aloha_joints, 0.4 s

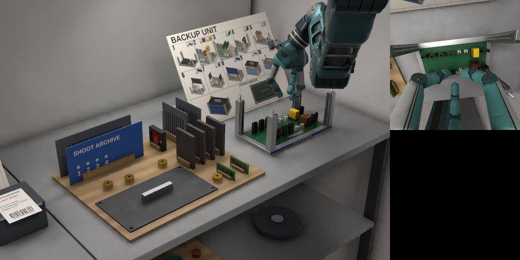R joints 74 36 73 43 -106 94, 286 -455 134, 4 -6 -100, -92 -40 -1, 25, tips 0 -21 152, 18 11 152, -18 10 152. Torso joints 736. Base. Camera -21 1080 816, 32 -83 -46, -93 -36 -1
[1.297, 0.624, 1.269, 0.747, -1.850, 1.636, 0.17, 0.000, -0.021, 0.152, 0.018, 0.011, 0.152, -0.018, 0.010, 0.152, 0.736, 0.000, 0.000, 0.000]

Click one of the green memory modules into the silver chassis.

[1.136, 0.470, 1.596, 0.778, -1.959, 1.803, 0.00, 0.000, -0.013, 0.150, 0.010, 0.005, 0.148, -0.009, 0.005, 0.148, 0.736, 0.000, 0.000, 0.000]
